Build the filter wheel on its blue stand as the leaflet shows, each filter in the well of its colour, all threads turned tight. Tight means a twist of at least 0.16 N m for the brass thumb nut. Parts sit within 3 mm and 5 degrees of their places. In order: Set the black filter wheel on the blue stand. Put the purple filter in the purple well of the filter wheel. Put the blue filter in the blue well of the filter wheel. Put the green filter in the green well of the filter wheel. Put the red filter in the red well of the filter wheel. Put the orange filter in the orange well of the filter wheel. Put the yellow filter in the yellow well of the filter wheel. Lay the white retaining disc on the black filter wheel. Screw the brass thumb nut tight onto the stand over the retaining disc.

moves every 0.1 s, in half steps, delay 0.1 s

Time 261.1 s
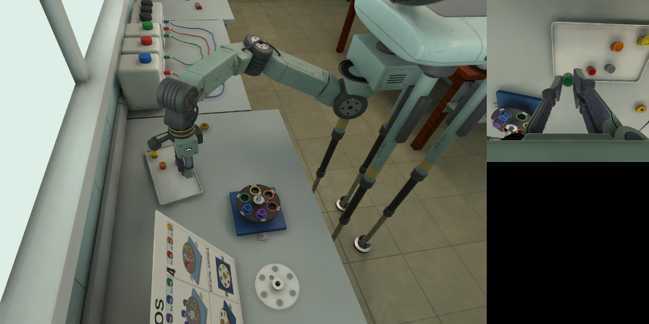C548 R474655381499600500463499593019e515609460

R568480475499536499500
R568484475500538497500
R568486475501538499500e503494494
R567488474500536500500e497506494
R565494475499536499500
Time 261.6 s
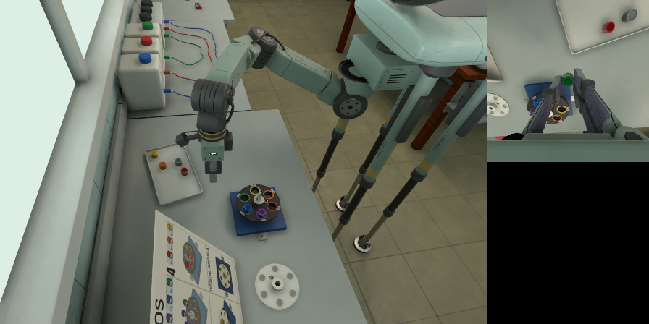C548 R493651374499600500497500600019e517605460

R568496475499538499500e501496490
R568500475501536499500e497508486
R561510476501532499500e496508484
R550520482500528500500
R535524488499520499500
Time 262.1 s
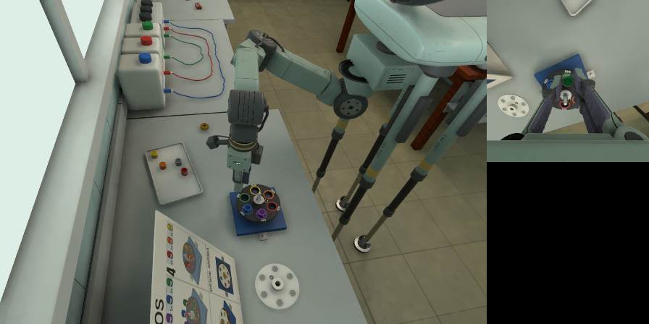C548 R510653367499600500529500596019e517605456

R516526493499510499500
R503520497
hold
hold
hold
hold
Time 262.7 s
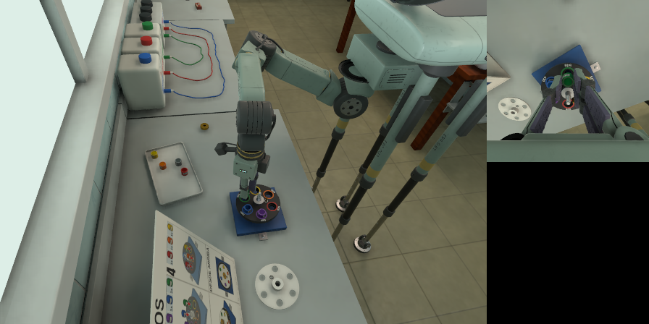C548 R512657367500600500533500594019e516606456

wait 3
R500506500
R499514501
R499524501
R500528500
R500522500
R500512500
